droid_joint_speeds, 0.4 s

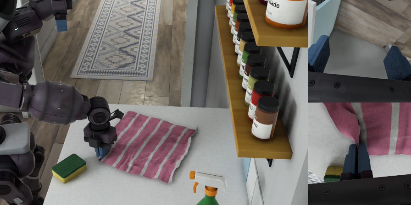R joints 83 137 -61 113 -61 68 -53, 545 -569 32, 0 0 -100, 82 -57 1, 2. L joints 157 41 -56 111 -52 106 -64, 456 -52 269, 0 0 -100, 0 100 0, 94. Torso joints 56. Camera 501 -1605 990, 17 79 -59, 98 -20 1

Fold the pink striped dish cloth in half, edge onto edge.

[-0.07, -0.32, 0.57, -0.60, -0.03, 0.60, 0.00, 0.98, 0.00, 0.00, 0.00, 0.00, 0.00, 0.00, 0.00, 0.00, 0.000]
